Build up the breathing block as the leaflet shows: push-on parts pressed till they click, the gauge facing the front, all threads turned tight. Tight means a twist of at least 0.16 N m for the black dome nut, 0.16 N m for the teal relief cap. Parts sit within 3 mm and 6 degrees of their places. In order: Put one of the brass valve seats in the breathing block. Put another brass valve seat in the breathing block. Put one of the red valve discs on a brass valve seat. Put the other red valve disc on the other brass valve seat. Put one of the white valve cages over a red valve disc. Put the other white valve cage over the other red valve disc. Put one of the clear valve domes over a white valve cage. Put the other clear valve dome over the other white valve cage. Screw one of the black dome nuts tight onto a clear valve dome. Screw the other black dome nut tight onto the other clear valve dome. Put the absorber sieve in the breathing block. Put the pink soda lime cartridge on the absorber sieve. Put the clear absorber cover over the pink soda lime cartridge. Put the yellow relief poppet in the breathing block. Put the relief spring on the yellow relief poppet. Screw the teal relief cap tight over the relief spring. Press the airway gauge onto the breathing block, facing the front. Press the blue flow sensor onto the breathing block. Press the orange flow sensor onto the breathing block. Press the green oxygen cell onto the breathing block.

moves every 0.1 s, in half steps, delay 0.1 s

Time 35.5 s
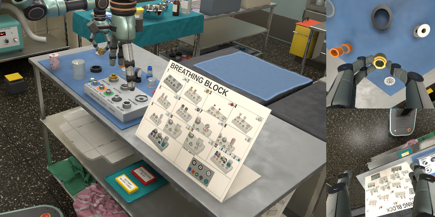C530 R483595444500600499467501594126t500425646i512574647m488574647e433500394 L435666664500600499401500514022t500519645i512478647m488482646e374603612

B520444500
B521441501
B521442501
B520445500
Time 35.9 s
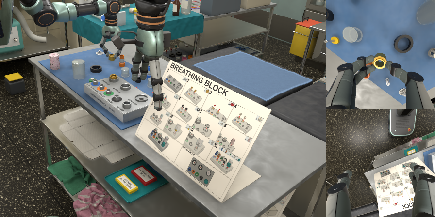C530 R501596422499600500467500594126t500425646i512574647m488574647e449500374 L452665642500600500401500514022t500519645i512478647m488482646e390603592

B517453500
B514462500
L493500503 B510473500
B505486500
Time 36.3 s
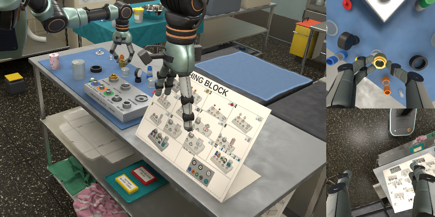C530 R514596406499600500467500594126t500425646i512574647m488574647e461500360 L465665626499600500401499513022t500519645i512478647m488482646e401603578

hold
hold
hold
hold
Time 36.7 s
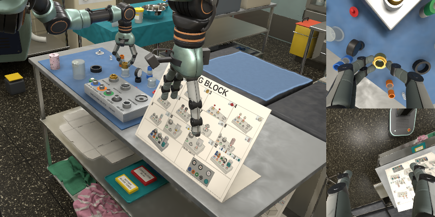C530 R514595406500600500467500594126t500425646i512574647m488574647e461499359 L465665626500600500401500513022t500519645i512478647m488482646e402603578

hold
hold
hold
hold
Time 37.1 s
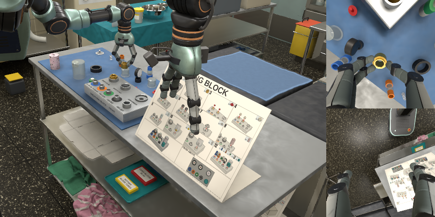C530 R515596405500600500467500594126t500425646i512574647m488574647e461500359 L466665625500600500401500513022t500519645i512478647m488482646e402603577

hold
hold
L499480480
L504464456
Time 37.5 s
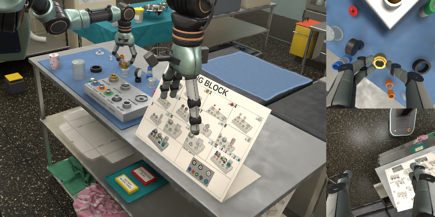C530 R514596405500600500467500594126t500425646i512574647m488574647e461500359 L466665625500600500401500513022t500519645i512478647m488482646e401604577

L506464429
L506474407t500490497i500511496
L507484395
L509492396
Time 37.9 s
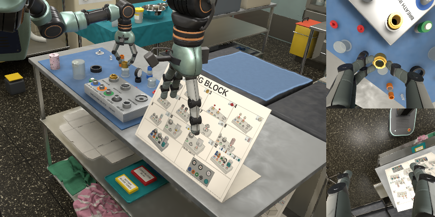C530 R515596405500600500467500594126t500425646i512574647m488574647e461500359 L467659612500600500401500513022t500519645i512479647m488482646e397608574

L509496396
L508498398
L508502401
L507506412
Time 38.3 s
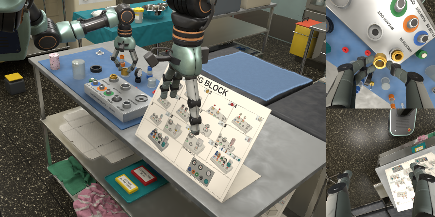C530 R515596405500600500467500594126t500425646i512574647m488574647e461499359 L469659587500600500401500513022t500520645i512479646m488482646e396618559

L506514436
L501520464
L499516484
hold
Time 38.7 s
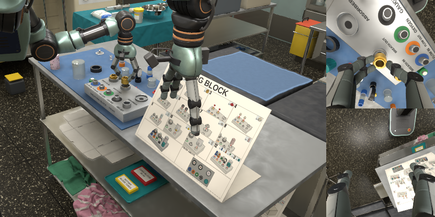C530 R515596405500600500467500594126t500425646i512574647m488574647e462499359 L470662575500600500401500513022t500520645i512479646m488482646e397621550

hold
hold
L498496503509500494500
L498496503514500490500
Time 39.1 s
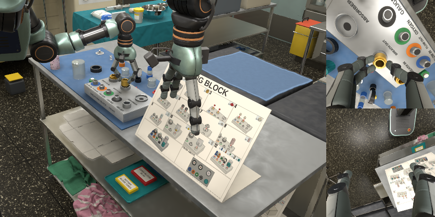C530 R515596405500600500467500594126t500425646i512574647m488574647e461499359 L471662575500600500401500513022t500520645i512479646m488482646e396622550

L497502500510500492500
L498508499
L499510502
L499508502
